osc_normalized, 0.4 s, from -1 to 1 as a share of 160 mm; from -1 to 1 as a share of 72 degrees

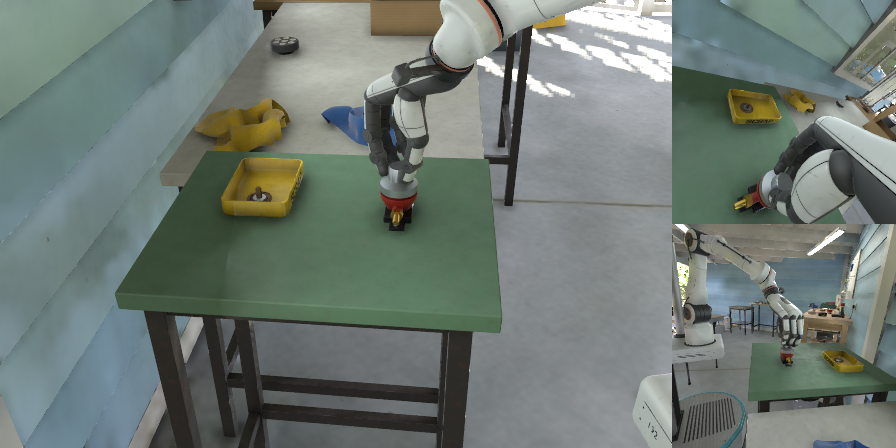R 417 -466 945, 0 1 -100, 47 -88 -1, 22, tips 22 44 176, 30 86 178, 6 89 178, -18 81 172, -39 85 155. Camera 602 472 1458, -8 -84 -54, -99 12 -4

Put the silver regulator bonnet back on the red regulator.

[0.001, -0.011, -0.007, 0.002, 0.003, -0.320, 0.90, 0.000, 0.000, 0.000, 0.000, 0.000, 0.000, 0.000, 0.000, 0.000, 0.000, 0.000, 0.000, 0.000, 0.000, 0.000]
